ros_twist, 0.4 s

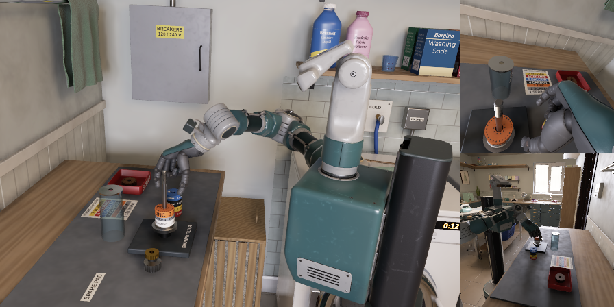R 482 -31 130, 3 33 -94, 100 -9 0, 40, tips 15 8 124, 15 84 125, 7 43 74, -10 40 66, -21 39 60. Base. Camera -74 754 580, 41 -84 -34, -89 -45 5

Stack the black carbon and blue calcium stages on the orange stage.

twist: {linear: {x: 0.072, y: -0.148, z: -0.037}, angular: {x: 0.00, y: 0.00, z: 0.00}}
gripper: {position: 0.041}
thumb: {thumb_x: 0.000, thumb_y: 0.000, thumb_z: 0.000}
index: {index_x: 0.000, index_y: 0.000, index_z: 0.000}
middle: {middle_x: 0.000, middle_y: 0.000, middle_z: 0.000}
ring: {ring_x: 0.000, ring_y: 0.000, ring_z: 0.000}
little: {little_x: 0.000, little_y: 0.000, little_z: 0.000}
cmd_vel: {linear: {x: 0.000, y: 0.000}, angular: {z: 0.000}}
